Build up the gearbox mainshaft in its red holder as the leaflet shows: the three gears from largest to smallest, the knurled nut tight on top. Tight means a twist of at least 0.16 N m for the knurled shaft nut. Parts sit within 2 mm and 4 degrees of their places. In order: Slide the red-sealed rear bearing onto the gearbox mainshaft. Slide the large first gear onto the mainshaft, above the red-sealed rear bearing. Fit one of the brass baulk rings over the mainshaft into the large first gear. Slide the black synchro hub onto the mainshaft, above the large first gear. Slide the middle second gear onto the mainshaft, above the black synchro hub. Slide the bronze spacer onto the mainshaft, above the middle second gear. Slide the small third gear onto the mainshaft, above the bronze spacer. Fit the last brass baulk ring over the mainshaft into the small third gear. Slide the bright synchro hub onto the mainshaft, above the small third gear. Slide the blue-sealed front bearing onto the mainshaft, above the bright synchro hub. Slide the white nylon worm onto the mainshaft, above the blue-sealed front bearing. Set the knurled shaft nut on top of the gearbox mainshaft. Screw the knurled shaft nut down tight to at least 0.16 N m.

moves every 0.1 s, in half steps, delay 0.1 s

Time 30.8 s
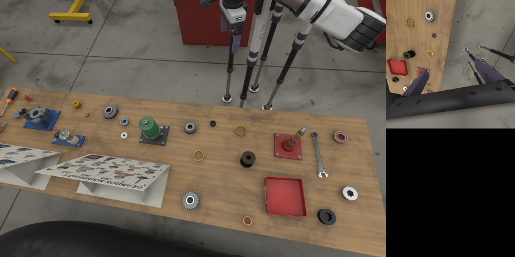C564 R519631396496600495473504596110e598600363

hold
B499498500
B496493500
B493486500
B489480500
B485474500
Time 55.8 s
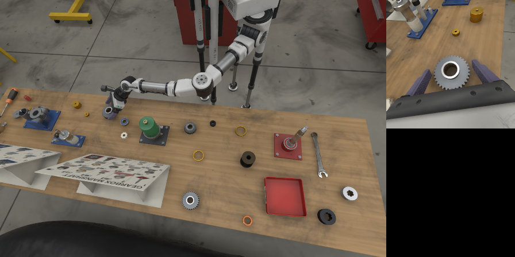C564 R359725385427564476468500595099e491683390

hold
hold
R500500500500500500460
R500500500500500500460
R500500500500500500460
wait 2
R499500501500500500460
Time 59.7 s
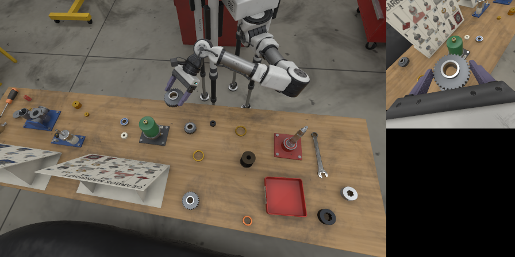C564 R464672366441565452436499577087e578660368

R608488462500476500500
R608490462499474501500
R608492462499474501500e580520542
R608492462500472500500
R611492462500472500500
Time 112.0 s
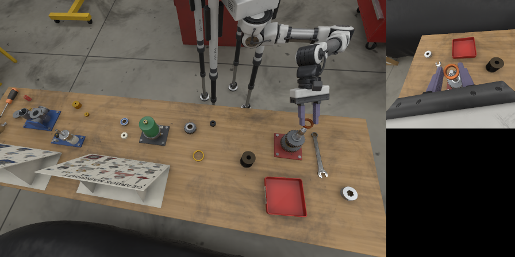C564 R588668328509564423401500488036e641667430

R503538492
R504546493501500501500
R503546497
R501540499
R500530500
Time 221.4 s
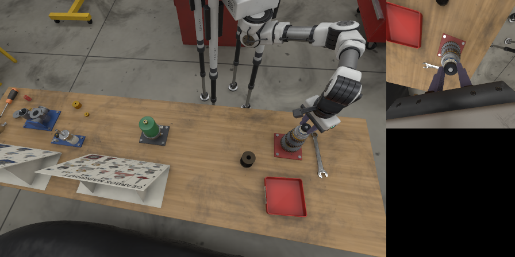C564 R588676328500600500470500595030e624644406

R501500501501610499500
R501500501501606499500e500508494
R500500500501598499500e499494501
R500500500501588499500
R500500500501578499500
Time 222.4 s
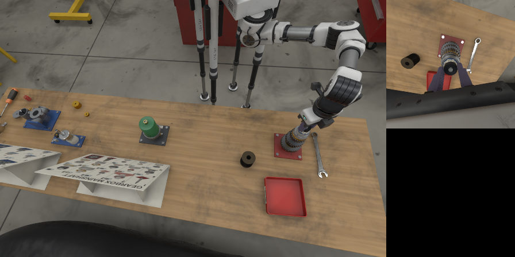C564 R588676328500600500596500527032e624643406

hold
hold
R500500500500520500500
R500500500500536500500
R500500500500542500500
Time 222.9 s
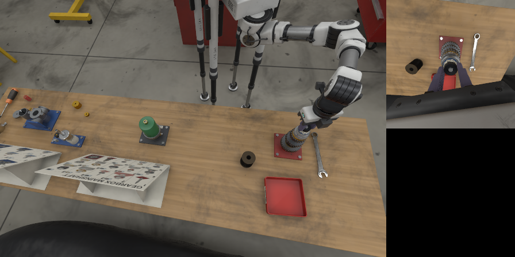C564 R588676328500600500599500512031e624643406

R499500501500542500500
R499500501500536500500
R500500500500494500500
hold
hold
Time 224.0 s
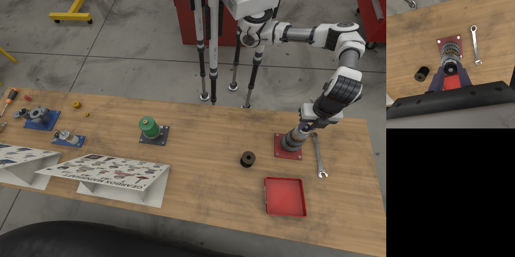C564 R588676328500600500599500486031e625645406

hold
R500500500500502500521
hold
hold
hold
hold
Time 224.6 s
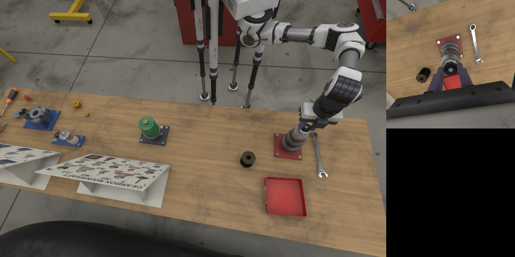C564 R588676328500600500599500483040e625645406

hold
R500496500
R500480500
R499458501
R496440510
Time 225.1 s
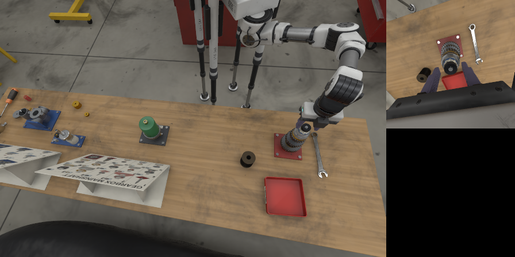C564 R588675328500600500598500482052e624644405

R494432520
R491440537
R487458552
R485476554
R488488548
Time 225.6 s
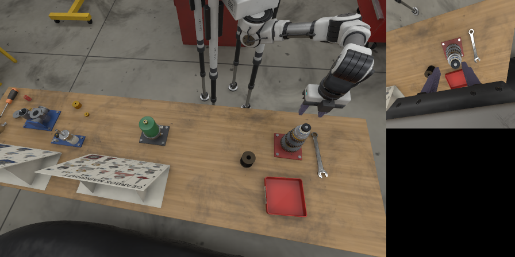C564 R586659336500600499598500482052e623637409

R491496539
R493498530
R494500517
hold
hold
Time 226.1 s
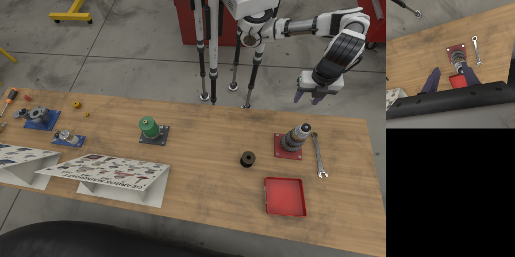C564 R584657345500600499598500482052e626636415

hold
hold
hold
hold
hold
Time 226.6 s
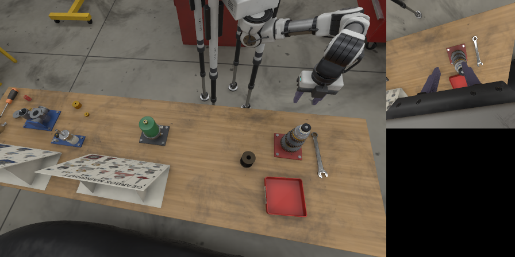C564 R584657345500600499598500482052e626636415

hold
hold
hold
hold
hold
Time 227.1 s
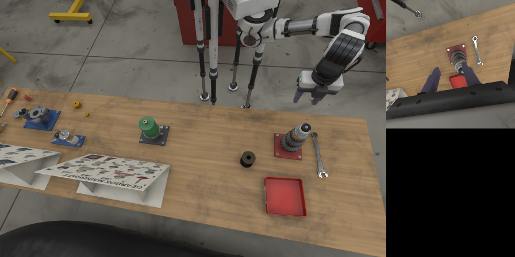C564 R584657345500600499598500482052e626636415

done
